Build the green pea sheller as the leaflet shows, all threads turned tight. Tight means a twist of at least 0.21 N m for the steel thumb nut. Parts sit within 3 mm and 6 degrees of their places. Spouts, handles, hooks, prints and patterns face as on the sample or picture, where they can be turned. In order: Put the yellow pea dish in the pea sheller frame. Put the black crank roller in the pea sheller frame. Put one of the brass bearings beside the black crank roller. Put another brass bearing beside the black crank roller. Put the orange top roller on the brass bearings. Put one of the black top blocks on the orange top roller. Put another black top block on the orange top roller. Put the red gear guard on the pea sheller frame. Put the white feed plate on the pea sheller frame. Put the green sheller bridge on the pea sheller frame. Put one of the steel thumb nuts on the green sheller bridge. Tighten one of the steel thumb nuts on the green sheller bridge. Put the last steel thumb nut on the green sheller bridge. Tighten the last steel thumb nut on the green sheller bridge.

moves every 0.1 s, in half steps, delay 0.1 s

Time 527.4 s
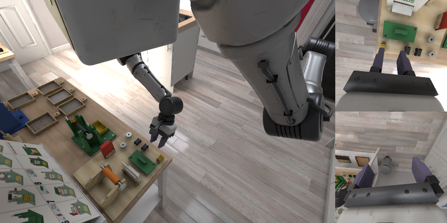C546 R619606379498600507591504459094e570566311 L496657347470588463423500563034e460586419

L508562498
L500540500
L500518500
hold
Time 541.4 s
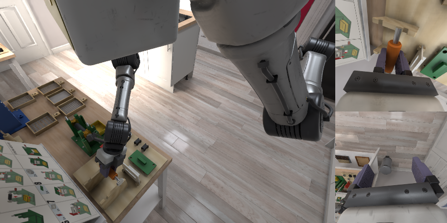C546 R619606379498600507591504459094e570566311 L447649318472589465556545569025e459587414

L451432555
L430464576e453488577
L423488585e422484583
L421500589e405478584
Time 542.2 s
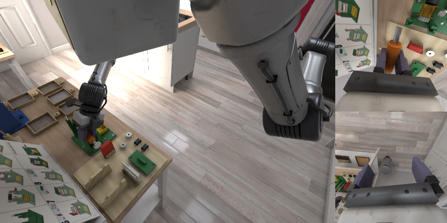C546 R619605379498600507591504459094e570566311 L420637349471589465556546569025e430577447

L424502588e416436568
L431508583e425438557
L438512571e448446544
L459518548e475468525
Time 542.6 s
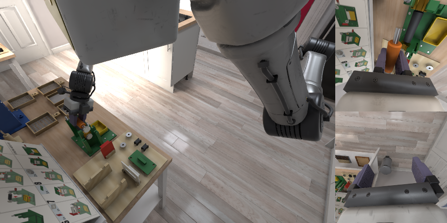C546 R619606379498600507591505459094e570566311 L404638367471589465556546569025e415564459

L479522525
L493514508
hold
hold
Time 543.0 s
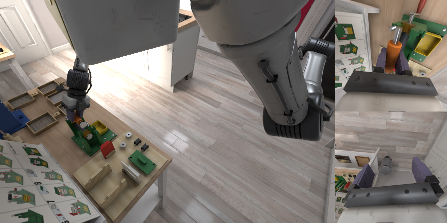C546 R619606379498600507591504459094e570566311 L400642372471589465556546569025e414563461

L500500500
hold
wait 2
L500510500
L499520502
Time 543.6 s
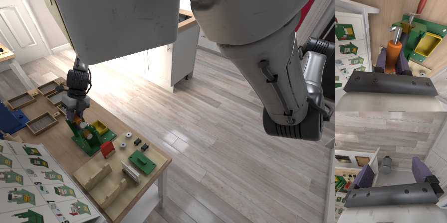C546 R619606379498600507591504459094e570566311 L400642372471589465556546569025e414563460

L499530502
L500534500
L501538498
L500536500
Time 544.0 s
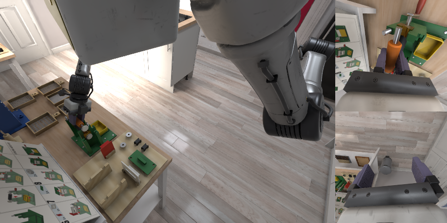C546 R619606379498600507591504459094e570566311 L399650372471589464556546569025e416566458

L502530501
L501522503
L500518500
L500514500
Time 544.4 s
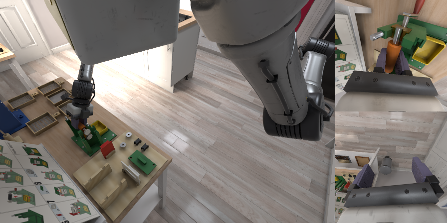C546 R619606379498600507591504459094e570566311 L400655372471589465556546569025e418568456

L500508500
hold
hold
L500500500501500498513
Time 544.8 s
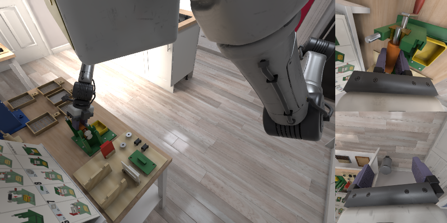C546 R619606379498600507591504459094e570566311 L400656372471589465556546569025e418568455

hold
hold
hold
L500498500
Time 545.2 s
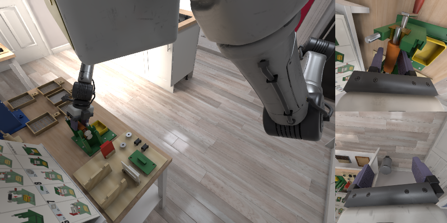C546 R619606379498600507591504459094e570566311 L400656372472589465556545570038e418568455

L503488504
L506474510
L509452512
L510436510500500500496
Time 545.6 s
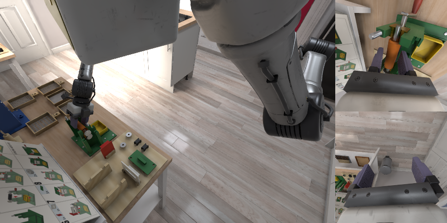C546 R619606379498600507591504459094e570566311 L401651373472589465556545569038e417565459

L516434504501496503500
L527444501502490505500
L543466497505480507500
L558488495509472512500
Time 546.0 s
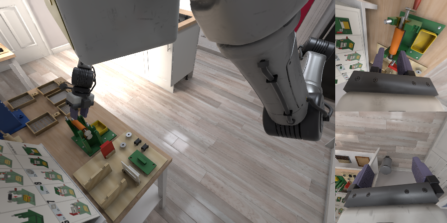C546 R619606379498600507591505459094e570566311 L406639374472589464549545574034e417561463

L567504494511468513500
L572512494511466513500
L572516494510466515500
L572516494510466515500
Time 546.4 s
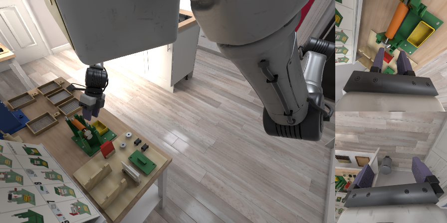C546 R619606379498600507591504459094e570566311 L421641373471589465525543587034e422564462

L574514495511466513500e521518487
L573514497511466513500e520518484
L571516496511466513500
L572516494511468513500
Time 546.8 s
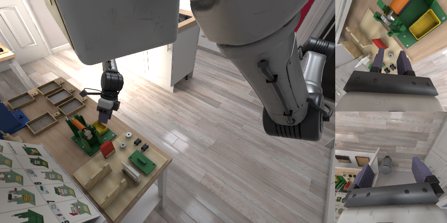C546 R619606379498600507591504459094e570566311 L436644372471589464498537593034e427568459

L572514494511468513500
L571514496511466513500
L571514496511466513500
L569516495510468515500
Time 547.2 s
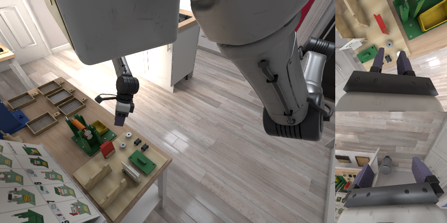C546 R619606379498600507591504459094e570566311 L452647371471589464471527592034e434572455

L564520497510468515500
L557526497511468513500
L546532496511466513500
L537538495511466513500
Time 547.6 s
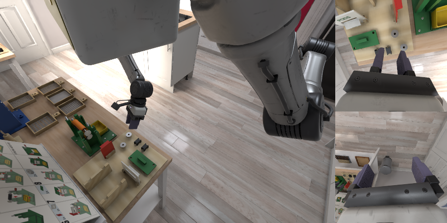C546 R619606379498600507591504459094e570566311 L464653370470588464448516584034e439576449

L526542498511466513500
L519546499511468513500
L512552500509468512500
L507554499509472509500
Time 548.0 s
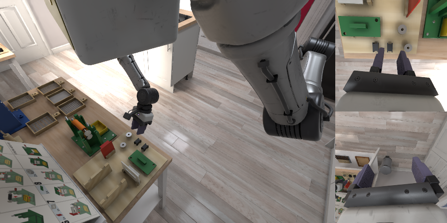C546 R619606379498600507591504459094e570566311 L469662370470588463428504569034e440580443

L502546501506482506500
L502534501
L502518501
L500506500
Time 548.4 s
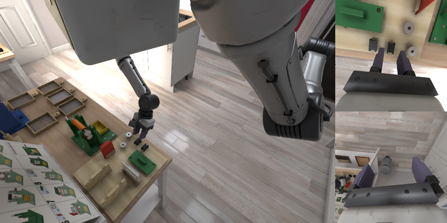C546 R619606379498600507591504459094e570566311 L469670370471588463422500563034e441582439

hold
hold
hold
L497506496
L494514494
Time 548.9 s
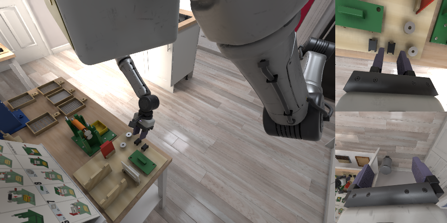C546 R619606379498600507591504459094e570566311 L469670370471588463423501563034e441582438

L491522491501500503500
L491526491
L494524490500500500500
L492518493
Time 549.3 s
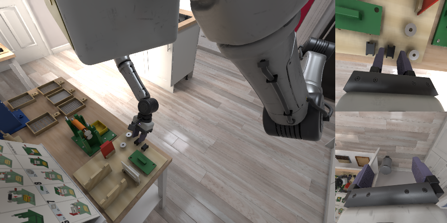C546 R619606379498600507591504459094e570566311 L467675368470588464423500563034e441584434

L495510497
hold
hold
L500500500500500500466
